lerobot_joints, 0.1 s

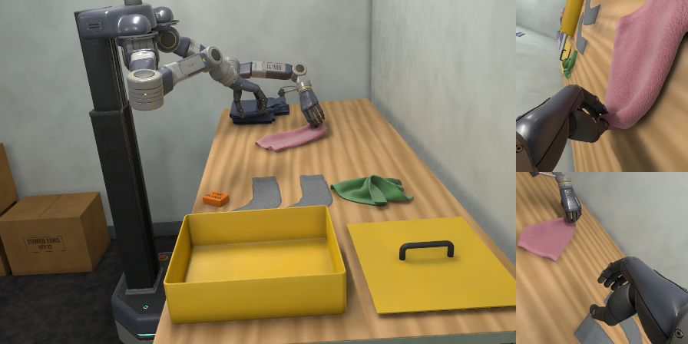R joints 72 79 -93 129 55 -60 39, 413 -165 221, 8 4 -100, 91 41 9, 41, tips 14 19 124, 21 75 125, 4 75 125, -13 76 122, -28 77 110. L joints 21 60 -46 28 83 -71 -122, 664 185 56, 42 -8 -90, 18 98 0, 0, tips 17 -45 122, 22 -58 125, 4 -56 123, -13 -54 121, -28 -55 109. Torso joints 626. Base. Camera 484 -1746 639, -4 93 -38, 100 1 -8
{"right_j1.pos": 71.8, "right_j2.pos": 78.9, "right_j3.pos": -93.0, "right_j4.pos": 129.4, "right_j5.pos": 54.6, "right_j6.pos": -59.8, "right_j7.pos": 39.0, "right_grip.pos": 43, "right_thumb_x.pos": 14.5, "right_thumb_y.pos": 18.8, "right_thumb_z.pos": 124.2, "right_index_x.pos": 21.1, "right_index_y.pos": 75.3, "right_index_z.pos": 125.1, "right_middle_x.pos": 3.9, "right_middle_y.pos": 75.1, "right_middle_z.pos": 125.0, "right_ring_x.pos": -12.5, "right_ring_y.pos": 75.8, "right_ring_z.pos": 121.6, "right_little_x.pos": -27.8, "right_little_y.pos": 77.3, "right_little_z.pos": 109.6, "left_j1.pos": 21.3, "left_j2.pos": 60.0, "left_j3.pos": -46.0, "left_j4.pos": 27.6, "left_j5.pos": 83.5, "left_j6.pos": -71.1, "left_j7.pos": -122.0, "left_grip.pos": 0, "left_thumb_x.pos": 16.8, "left_thumb_y.pos": -44.6, "left_thumb_z.pos": 121.6, "left_index_x.pos": 21.9, "left_index_y.pos": -57.9, "left_index_z.pos": 125.2, "left_middle_x.pos": 3.9, "left_middle_y.pos": -55.9, "left_middle_z.pos": 123.3, "left_ring_x.pos": -12.5, "left_ring_y.pos": -53.7, "left_ring_z.pos": 121.4, "left_little_x.pos": -27.8, "left_little_y.pos": -55.5, "left_little_z.pos": 109.2, "t1.pos": 625.9, "forward.pos": 0.0, "left.pos": 0.0, "turn_left.pos": 0.0}

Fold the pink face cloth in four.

{"right_j1.pos": 71.9, "right_j2.pos": 79.1, "right_j3.pos": -92.8, "right_j4.pos": 129.3, "right_j5.pos": 55.0, "right_j6.pos": -59.7, "right_j7.pos": 38.7, "right_grip.pos": 43, "right_thumb_x.pos": 14.7, "right_thumb_y.pos": 19.5, "right_thumb_z.pos": 124.2, "right_index_x.pos": 21.1, "right_index_y.pos": 74.8, "right_index_z.pos": 125.1, "right_middle_x.pos": 3.9, "right_middle_y.pos": 75.2, "right_middle_z.pos": 125.0, "right_ring_x.pos": -12.5, "right_ring_y.pos": 75.9, "right_ring_z.pos": 121.5, "right_little_x.pos": -27.8, "right_little_y.pos": 76.9, "right_little_z.pos": 109.5, "left_j1.pos": 21.8, "left_j2.pos": 59.8, "left_j3.pos": -46.3, "left_j4.pos": 29.1, "left_j5.pos": 83.1, "left_j6.pos": -71.5, "left_j7.pos": -120.8, "left_grip.pos": 0, "left_thumb_x.pos": 16.9, "left_thumb_y.pos": -56.0, "left_thumb_z.pos": 116.6, "left_index_x.pos": 20.7, "left_index_y.pos": -47.1, "left_index_z.pos": 121.2, "left_middle_x.pos": 4.3, "left_middle_y.pos": -55.8, "left_middle_z.pos": 122.6, "left_ring_x.pos": -12.5, "left_ring_y.pos": -54.5, "left_ring_z.pos": 121.5, "left_little_x.pos": -27.7, "left_little_y.pos": -55.4, "left_little_z.pos": 109.2, "t1.pos": 625.9, "forward.pos": 0.1, "left.pos": 0.1, "turn_left.pos": 0.0}
